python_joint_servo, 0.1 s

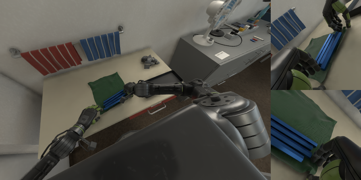R joints 31 45 -62 130 14 -80 62, 385 -127 798, 3 1 -100, 99 16 4, 25, tips 15 27 124, 21 67 126, 4 67 125, -13 67 122, -28 69 109. L joints 2 55 -48 135 -1 -34 41, 334 92 805, 33 -27 -90, -68 59 -43, 31, tips 15 -24 124, 21 -70 125, 4 -70 125, -13 -70 122, -28 -72 110. Torso joints 394. Base. Head -26 57. Camera 83 -30 1349, 49 -24 -84, -44 -90 0
right.servo_j([0.540, 0.789, -1.084, 2.274, 0.252, -1.397, 1.083])
right.gripper.move(0.025)
right.move_thumb(0.015, 0.027, 0.124)
right.move_index(0.021, 0.067, 0.126)
right.move_middle(0.004, 0.067, 0.125)
right.move_ring(-0.013, 0.067, 0.122)
right.move_little(-0.028, 0.069, 0.109)
left.servo_j([0.031, 0.960, -0.844, 2.353, -0.023, -0.587, 0.709])
left.gripper.move(0.031)
left.move_thumb(0.015, -0.024, 0.124)
left.move_index(0.021, -0.070, 0.125)
left.move_middle(0.004, -0.070, 0.125)
left.move_ring(-0.013, -0.070, 0.122)
left.move_little(-0.028, -0.072, 0.110)
torso.move(0.394)
base.move(0.000, 0.000, 0.000)
head.move(-0.450, 1.001)

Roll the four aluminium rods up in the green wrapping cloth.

right.servo_j([0.534, 0.792, -1.086, 2.272, 0.245, -1.390, 1.085])
right.move_thumb(0.015, 0.026, 0.125)
right.move_middle(0.004, 0.066, 0.125)
right.move_ring(-0.013, 0.068, 0.122)
right.move_little(-0.027, 0.069, 0.110)
left.move_middle(0.004, -0.069, 0.125)
left.move_little(-0.028, -0.073, 0.110)
